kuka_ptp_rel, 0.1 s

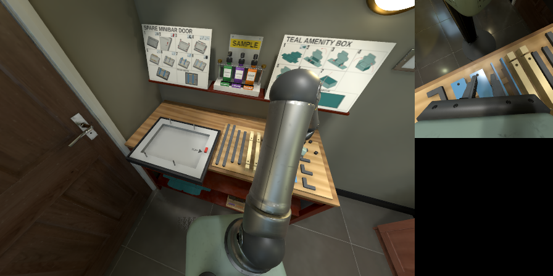R joints 10 36 -37 109 20 71 -16, 339 -237 96, -35 32 -88, 68 74 0, 30. Torso joints 469. Base. Camera 10 145 698, 65 -4 -75, -6 -100 0

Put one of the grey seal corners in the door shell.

PTP_REL {A1 2.69, A2 3.12, A3 0.27, A4 -3.89, A5 -3.29, A6 2.97, A7 -4.25}
